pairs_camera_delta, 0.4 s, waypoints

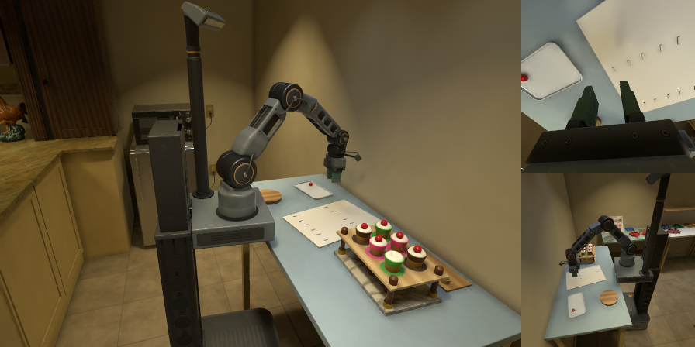R 330 19 1351, 0 93 36, 22 35 -91, 35. Base. Camera 1522, 1 -93 -37

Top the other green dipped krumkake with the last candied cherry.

position x=-33 y=-21 z=+142 rotation rx=+0.5 ry=-8.6 rz=-3.4 | base forward=+0 left=+0 turn_left=+0.0
